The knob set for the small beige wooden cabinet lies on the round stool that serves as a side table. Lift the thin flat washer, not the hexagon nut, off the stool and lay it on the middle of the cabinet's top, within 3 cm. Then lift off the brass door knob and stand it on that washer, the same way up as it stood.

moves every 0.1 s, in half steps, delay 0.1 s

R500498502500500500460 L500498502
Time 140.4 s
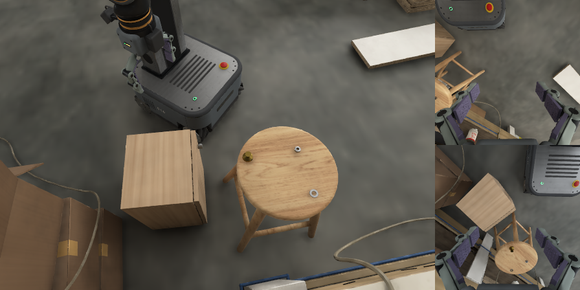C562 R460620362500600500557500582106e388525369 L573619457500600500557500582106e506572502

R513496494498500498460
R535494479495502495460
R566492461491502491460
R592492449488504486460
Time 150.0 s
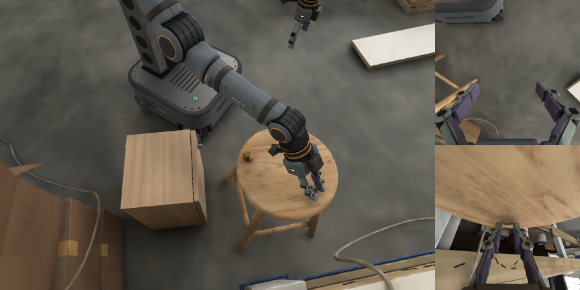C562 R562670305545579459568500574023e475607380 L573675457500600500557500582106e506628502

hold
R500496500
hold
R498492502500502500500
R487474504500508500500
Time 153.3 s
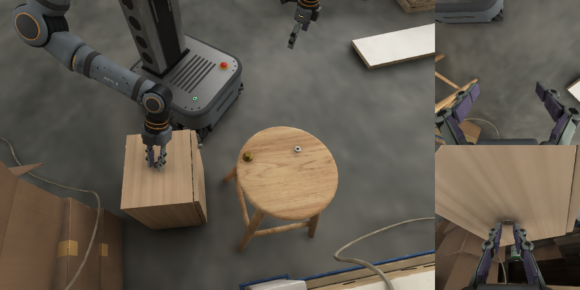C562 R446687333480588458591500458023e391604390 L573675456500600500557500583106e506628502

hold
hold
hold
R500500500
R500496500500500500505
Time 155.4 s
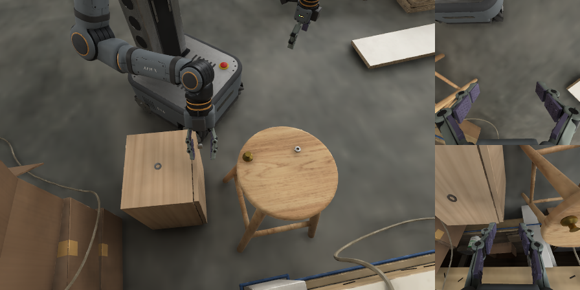C562 R485668333499589454600500499047e413620396 L573675456500600500557500582106e506628502

R625470500500464498500
R619472501498466498500
R599476500498472498500
R577480501498478500500
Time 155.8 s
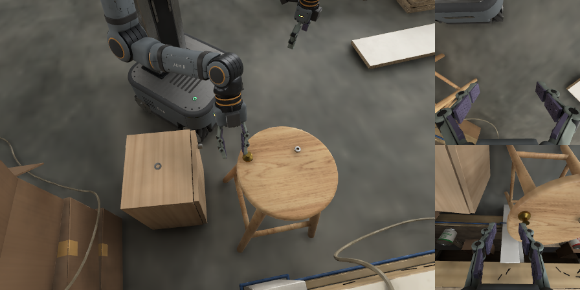C562 R510662333511589455597500523047e434626401 L573675457500600500557500583106e506628502

R544486500
R520492503500494498500
hold
hold
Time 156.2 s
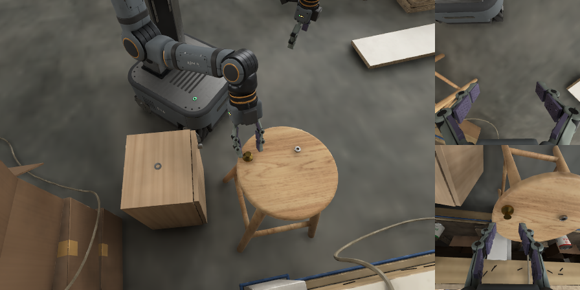C562 R518660333514588456595500530047e444626402 L573675457500600500557500583106e506628502

R498500500
R498502500
R498516500
R498532502
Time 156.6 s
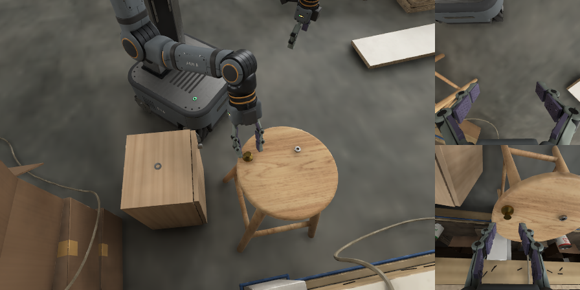C562 R518661333515588456595499530047e443626402 L573675457500600500556500583106e506628502

R498544502
R500544502498500502500
R500534500
R500524502
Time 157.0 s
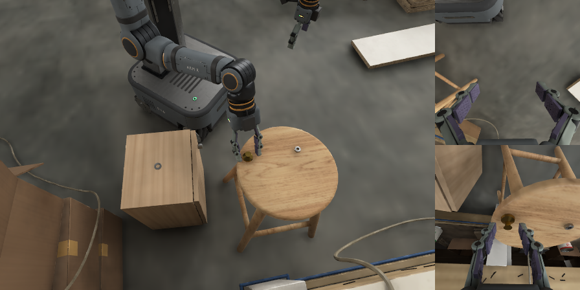C562 R518668333514588455595500530047e443627403 L573675457500600500557500582106e506628502

R498514502
hold
hold
R500498500500500498479
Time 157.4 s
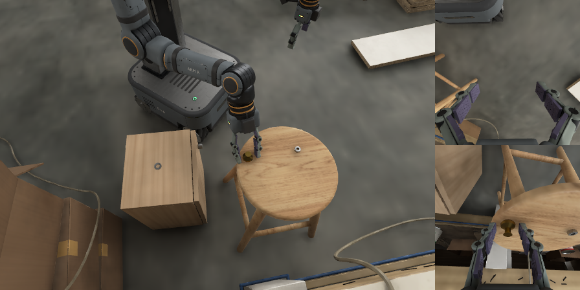C562 R518671333514588455595500530047e443627404 L573675457500600500557500582106e506628502

hold
hold
hold
hold
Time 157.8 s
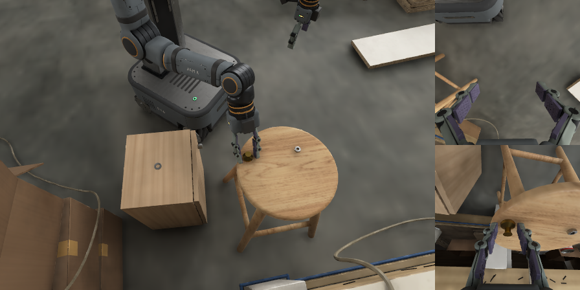C562 R518671333515588455595500530035e442627404 L573675457500600500557500583106e506628502

hold
R500498500
R500490500500500500495
R500480500
R500464500
R498456502
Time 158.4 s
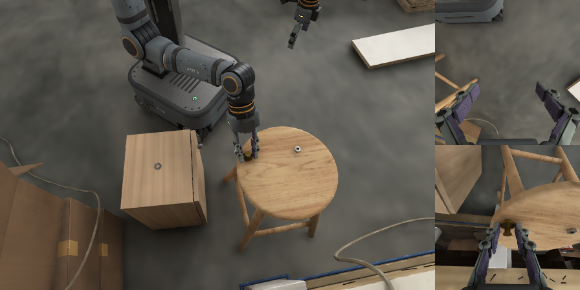C562 R518670333515588455595500530030e443627404 L573675457500600500557500583106e506628502

R500464502
hold
R500492500
hold
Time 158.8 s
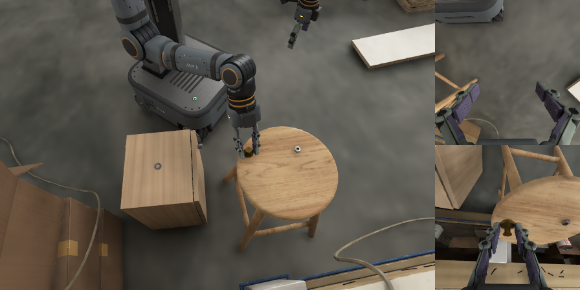C562 R518664333515588455595500530030e443627403 L573675457500600500557500583106e506628502

hold
R478496501500508500500
R453494501500516500500
R419500502500524500500
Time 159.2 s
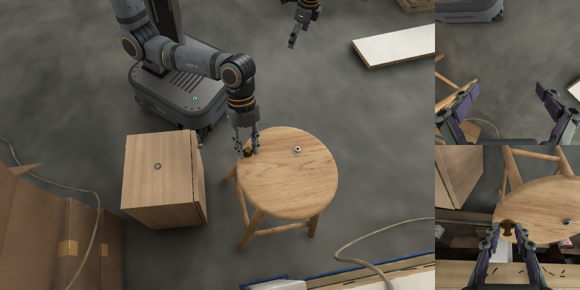C562 R516664333513588455596500528030e442627403 L573675457500600500557500582106e506628502

R398508503500530500500
R384518503500534502500
R380522503500536502500
R378524504500536502500
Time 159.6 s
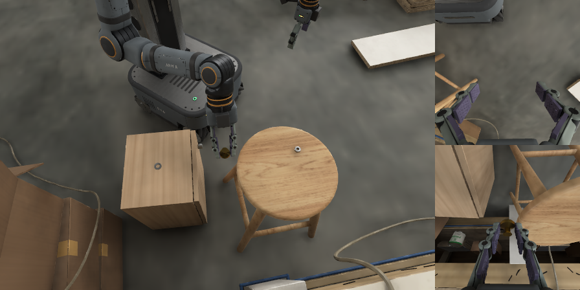C562 R501665333507588453599500513030e428626401 L573675457500600500557500583106e506628502

R378524504500536500500
R380524505500536500500
R380524503502536500500
R380526503502536502500
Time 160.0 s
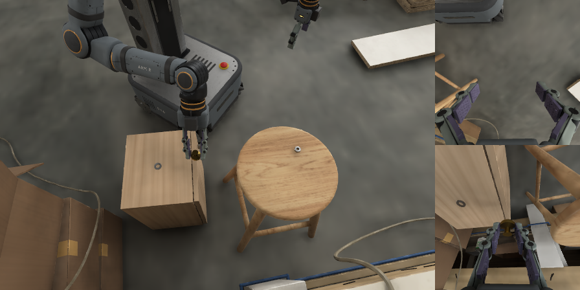C562 R477670334495588453599499488030e409618396 L573675457500600500557500583106e506628502

R380526503502536502500
R386526506500536500500
R396526505500532500500
R417528504500524500500
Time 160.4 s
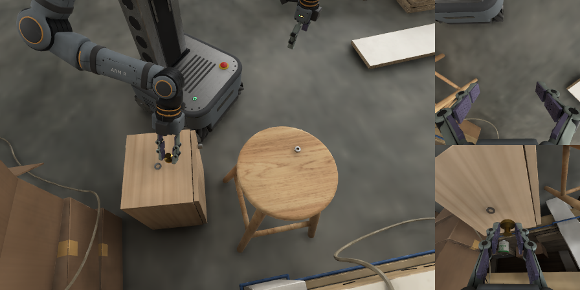C562 R456675334485588456594500467030e393604387 L573675456500600500557500583106e506628502

R441528501500516502500
R467518501
hold
R498498502500500500500
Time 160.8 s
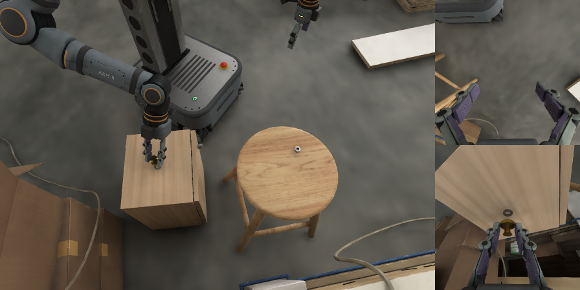C562 R446680334480588457591500458030e388597384 L573675456500600500557500583106e506628502

hold
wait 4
R502498502
hold
hold
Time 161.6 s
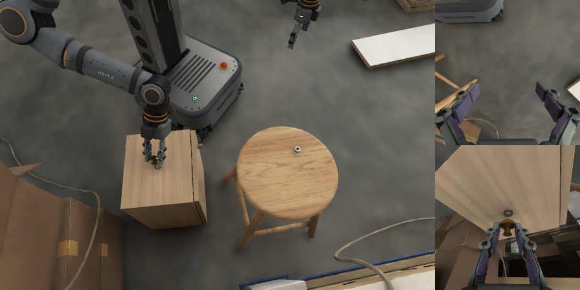C562 R447680335480588457591500458030e388597384 L573675456500600500557500582106e506628502

hold
R500512500
R500526498
R500534498
R498532500
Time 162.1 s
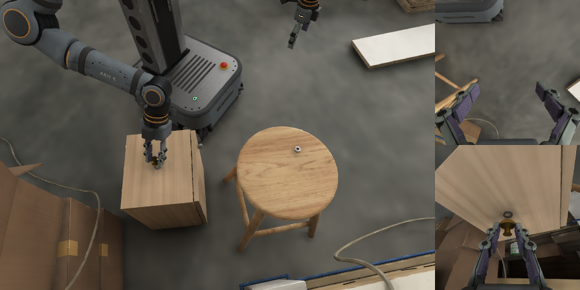C562 R447682334480588457591501458030e389599386 L573675456500600500557500583106e506628502

R500524502
R500518502
hold
hold
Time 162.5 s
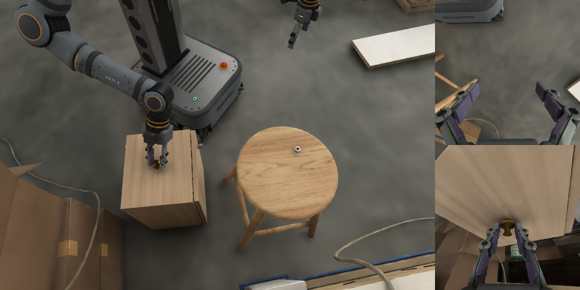C562 R447687334480588457591500458030e391604391 L573675457500600500557500583106e506628502

hold
hold
R498498500500500500520
hold
R498496500
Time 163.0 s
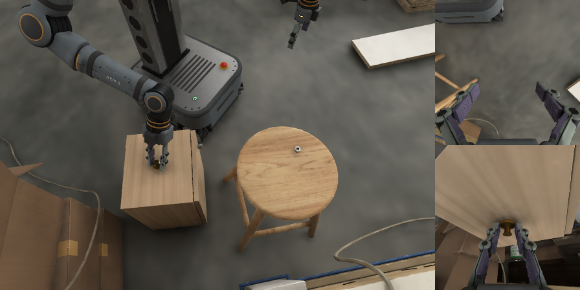C562 R447688334480588457591500459031e391605391 L573675457500600500557500583106e506628502

R500494502
R500490502
R500470500
R500444502
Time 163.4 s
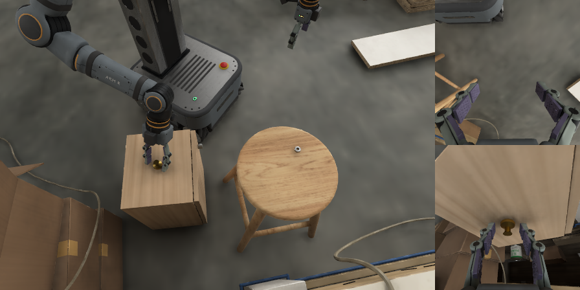C562 R447687334480588457591500458051e391604391 L573675457500600500557500583106e506628502

R504416511
R509404522
R512412530
R513432534
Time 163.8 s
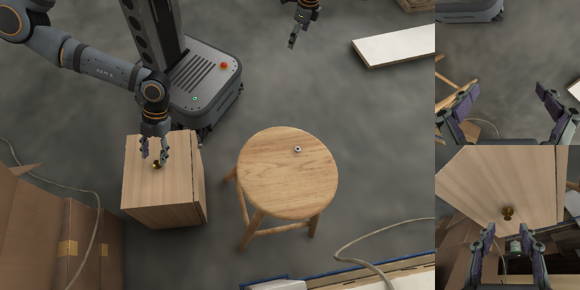C562 R447675335481588457591500459051e387591379 L573675456500600500557500582106e506628502

R508460525
hold
hold
hold
